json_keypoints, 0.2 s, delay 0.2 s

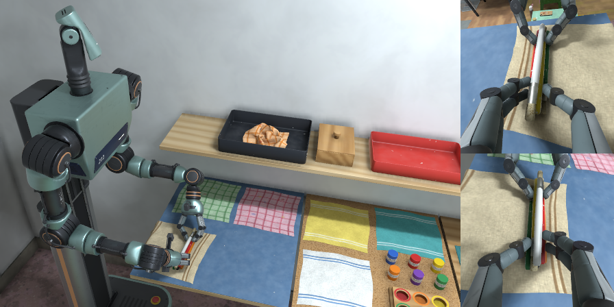R 361 -57 806, 13 67 -73, 98 0 17, 17, tips 0 -18 144, 12 15 145, -12 18 146. L 365 54 806, 13 -66 -74, -99 0 -17, 16, tips 0 16 144, 12 -16 146, -12 -19 146. Base. Camera 759 -1010 1975, -19 80 -56, 97 24 2
{"right": {"points": [346.3, -136.9, 893.4, 343.1, -56.6, 802.4, 379.6, -56.4, 808.8], "thumb": [0.0, -17.6, 144.4], "index": [11.5, 14.8, 145.4], "middle": [-11.5, 18.2, 146.1]}, "left": {"points": [349.9, 133.6, 894.2, 347.3, 53.7, 802.8, 383.2, 53.9, 808.9], "thumb": [0.0, 16.1, 144.5], "index": [11.5, -16.2, 145.8], "middle": [-11.5, -18.6, 146.5]}, "base": [0.0, 0.0, 0.000]}

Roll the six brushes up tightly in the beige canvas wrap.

{"right": {"points": [346.2, -136.7, 894.8, 350.6, -56.3, 805.1, 371.9, -56.3, 808.8], "thumb": [0.0, -13.6, 143.4], "index": [11.5, 13.0, 145.3], "middle": [-11.5, 12.3, 144.8]}, "left": {"points": [349.7, 133.5, 895.6, 354.6, 53.7, 805.4, 375.8, 53.9, 809.0], "thumb": [0.0, 12.0, 143.1], "index": [11.5, -15.0, 144.7], "middle": [-11.5, -12.6, 144.4]}}
